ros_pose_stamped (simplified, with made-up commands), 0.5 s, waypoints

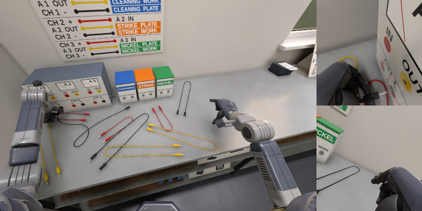R 535 -276 108, 47 15 -87, 88 0 48, 72, tips 15 -12 123, 16 105 124, 6 44 74, -10 40 66, -21 39 60. L 577 559 36, 51 -19 -84, 25 -90 36, 1, tips 18 -35 106, 18 -57 108, 7 -44 66, -10 -42 59, -21 -40 53. Base. Head 0 46. Camera 114 1 584, 70 0 -72, 0 -100 0
right_pose: {position: {x: 0.5353, y: -0.2757, z: 0.1081}, orientation: {x: 0.671, y: 0.696, z: 0.225, w: 0.123}}
right_gripper: {position: 0.0718}
right_thumb: {thumb_x: 0.0151, thumb_y: -0.0123, thumb_z: 0.1230}
right_index: {index_x: 0.0156, index_y: 0.1055, index_z: 0.1238}
right_middle: {middle_x: 0.0061, middle_y: 0.0436, middle_z: 0.0742}
right_ring: {ring_x: -0.0099, ring_y: 0.0405, ring_z: 0.0661}
right_little: {little_x: -0.0211, little_y: 0.0389, little_z: 0.0601}
left_pose: {position: {x: 0.5768, y: 0.5595, z: 0.0365}, orientation: {x: 0.944, y: 0.169, z: 0.242, w: 0.145}}
left_gripper: {position: 0.0006}
left_thumb: {thumb_x: 0.0181, thumb_y: -0.0348, thumb_z: 0.1061}
left_index: {index_x: 0.0184, index_y: -0.0568, index_z: 0.1081}
left_middle: {middle_x: 0.0065, middle_y: -0.0441, middle_z: 0.0661}
left_ring: {ring_x: -0.0097, ring_y: -0.0418, ring_z: 0.0585}
left_little: {little_x: -0.0211, little_y: -0.0404, little_z: 0.0531}
base: {forward: 0.0000, left: 0.0000, turn_left: 0.000}
head: {pan: -0.001, tilt: 0.799}

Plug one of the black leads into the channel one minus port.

right_pose: {position: {x: 0.5352, y: -0.2757, z: 0.1081}, orientation: {x: 0.671, y: 0.696, z: 0.226, w: 0.123}}
right_gripper: {position: 0.0713}
right_thumb: {thumb_x: 0.0149, thumb_y: -0.0120, thumb_z: 0.1231}
right_index: {index_x: 0.0158, index_y: 0.1056, index_z: 0.1242}
right_middle: {middle_x: 0.0062, middle_y: 0.0435, middle_z: 0.0747}
right_ring: {ring_x: -0.0095, ring_y: 0.0405, ring_z: 0.0667}
right_little: {little_x: -0.0208, little_y: 0.0389, little_z: 0.0600}
left_pose: {position: {x: 0.5865, y: 0.5614, z: 0.0364}, orientation: {x: 0.945, y: 0.165, z: 0.241, w: 0.146}}
left_gripper: {position: 0.0002}
left_thumb: {thumb_x: 0.0184, thumb_y: -0.0375, thumb_z: 0.1049}
left_index: {index_x: 0.0188, index_y: -0.0537, index_z: 0.1067}
left_middle: {middle_x: 0.0065, middle_y: -0.0441, middle_z: 0.0663}
left_ring: {ring_x: -0.0098, ring_y: -0.0418, ring_z: 0.0584}
left_little: {little_x: -0.0207, little_y: -0.0404, little_z: 0.0533}
base: {forward: 0.0000, left: -0.0001, turn_left: 0.000}
head: {pan: -0.001, tilt: 0.801}
